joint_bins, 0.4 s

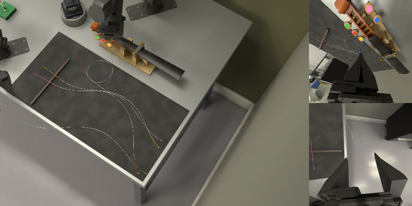R joints -22 -35 143 43 72 113, 317 -308 110, 54 11 -84, 66 -67 34, 75. L joints 53 -15 117 58 95 32, 208 91 123, 28 -23 -93, 36 93 -12, 0. Camera 932 -60 1290, -35 16 -92, 35 93 3

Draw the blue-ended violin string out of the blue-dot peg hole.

128 128 128 128 128 128 255 124 134 122 128 126 107 0
